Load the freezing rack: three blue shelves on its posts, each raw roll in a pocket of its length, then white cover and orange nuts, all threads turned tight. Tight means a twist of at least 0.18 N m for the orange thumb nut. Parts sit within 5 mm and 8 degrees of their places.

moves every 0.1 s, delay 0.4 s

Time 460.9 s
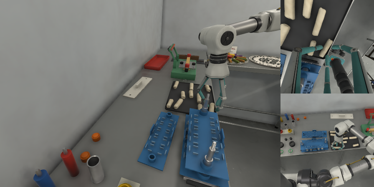C531 R581597378514599493589484456038t500474699i522513699m478512700e655509408

Rt500504501i497498501m505497500
Rt500505500i496498500
Rt500506500i495497500m505497500
Rt500505500i495497500
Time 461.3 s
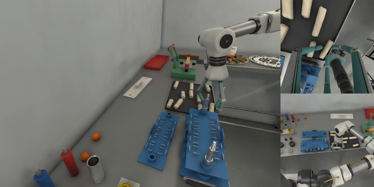C531 R581599378514599493589485456038t500474699i522513699m478512700e655510408

Rt500502499i498499499m502499499
Rt500505498i494496498m506495498
hold
R501498499t500506499m506495498
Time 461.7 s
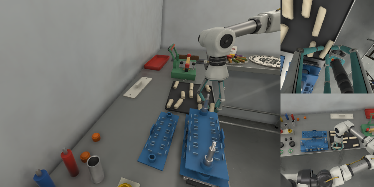C531 R581598378514599493589485456029t500479700i519511700m483510700e655510408

R501493499t500506498m504496498
R500485499i498497499
R500471498500501500500
R500458497500503500500
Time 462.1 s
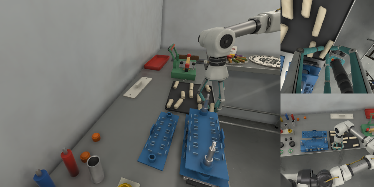C531 R581599378514599493589485456024t500480699i515510699m486509699e654510408

R499448495500509500500t500504499m502495499
R497443492500515500500i497497499m504496499
R495444489500520500500
R492448485500523499500e494484498
